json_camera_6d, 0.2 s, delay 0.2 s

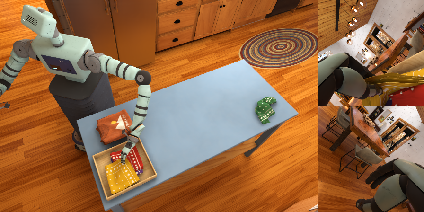R -915 151 1183, -4 76 65, -5 65 -76, 31, tips 12 17 104, 18 61 105, 3 62 105. L -201 310 1193, -22 93 31, 24 -25 94, 1, tips 12 -30 106, 18 -43 106, 3 -43 106. Base. Camera 2098, 3 -57 -82
{"right": {"position": [-0.915, 0.151, 1.183], "rotation": [0.998, 0.066, -0.015, -0.054, 0.646, -0.762], "gripper": 0.031, "thumb": [0.012, 0.017, 0.104], "index": [0.018, 0.061, 0.105], "middle": [0.003, 0.062, 0.105]}, "left": {"position": [-0.201, 0.310, 1.193], "rotation": [-0.946, -0.282, 0.161, 0.235, -0.253, 0.938], "gripper": 0.001, "thumb": [0.012, -0.030, 0.106], "index": [0.018, -0.043, 0.106], "middle": [0.003, -0.043, 0.106]}, "base": [0.000, 0.000, 0.000]}

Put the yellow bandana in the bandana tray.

{"right": {"position": [-0.915, 0.151, 1.183], "rotation": [0.998, 0.065, -0.016, -0.054, 0.646, -0.762], "gripper": 0.031, "thumb": [0.012, 0.018, 0.104], "index": [0.018, 0.061, 0.105], "middle": [0.003, 0.061, 0.105]}, "left": {"position": [-0.192, 0.294, 1.210], "rotation": [-0.946, -0.283, 0.158, 0.243, -0.300, 0.923], "gripper": 0.000, "thumb": [0.015, -0.053, 0.097], "index": [0.017, -0.029, 0.100], "middle": [0.004, -0.036, 0.102]}, "base": [0.000, 0.000, 0.000]}
